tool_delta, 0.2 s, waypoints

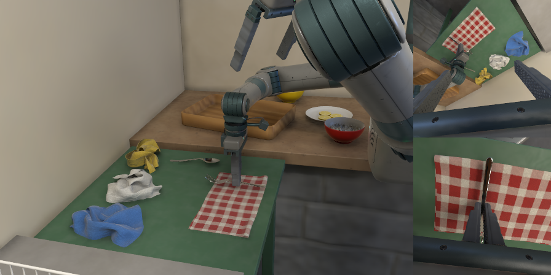R 69 661 1182, 0 100 0, -28 0 -96, 7. L 108 203 896, -29 88 37, -78 0 -62, 128. Base. Camera 694, -2 39 92, 100 4 0

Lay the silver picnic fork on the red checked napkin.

R501500506500500500494 L500500500 B500500500
